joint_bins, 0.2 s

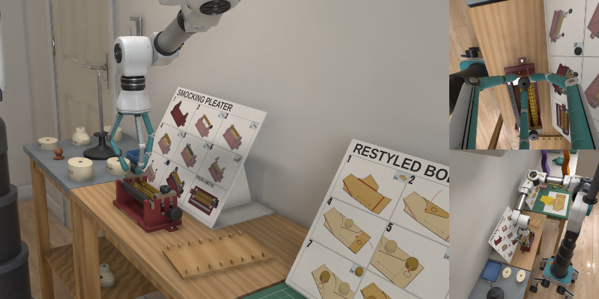R joints 89 1 -116 94 -94 64 -54, 354 133 97, 0 0 -100, 85 -52 0, 34, tips 0 -24 199, 20 12 199, -20 12 199. Torso joints 457. Camera 4 -1041 500, 44 85 -28, 89 -45 3

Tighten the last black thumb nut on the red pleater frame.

129 127 127 128 129 128 43 50 128 128 128 128 128 128 128 128 128 128
